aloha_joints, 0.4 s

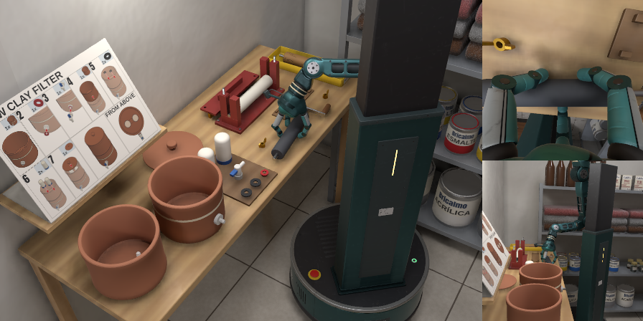R joints -71 -19 105 32 -55 122, 121 253 803, 6 9 -99, 44 -90 -5, 55, tips 0 -33 152, 29 17 152, -35 20 152. Torso joints 780. Base. Camera -1302 530 2021, 73 -6 -68, -13 -99 -6
[-1.240, -0.334, 1.839, 0.559, -0.955, 2.129, 0.37, 0.000, -0.033, 0.152, 0.029, 0.017, 0.152, -0.035, 0.020, 0.152, 0.780, 0.000, 0.000, 0.000]

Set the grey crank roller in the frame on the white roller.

[-1.240, -0.335, 1.843, 0.558, -0.956, 2.130, 0.20, 0.000, -0.008, 0.142, 0.000, 0.001, 0.137, 0.000, -0.001, 0.136, 0.780, 0.000, 0.000, 0.000]
